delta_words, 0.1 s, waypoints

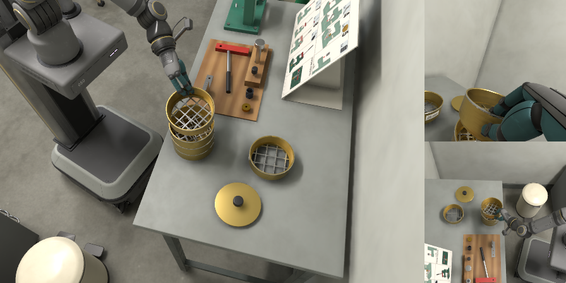R -72 707 581, 48 83 -29, -6 -30 -95, 0, tips 13 33 104, 18 45 106, 3 45 104. Base. Camera 882, -1 86 51, 100 2 0

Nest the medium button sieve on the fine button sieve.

R left 2 down 20 near 2 tipaway 1t500511496i499490496m500498499 B500500500
